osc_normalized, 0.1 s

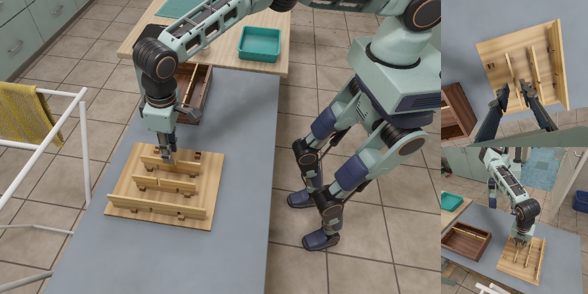R 693 150 101, 1 -1 -100, 32 95 -1, 30. Base. Camera 663 674 720, -13 -64 -76, -98 17 2

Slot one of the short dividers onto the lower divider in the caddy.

[0.001, 0.002, -0.006, 0.000, 0.000, 0.000, 0.57, 0.000, 0.000, 0.000]
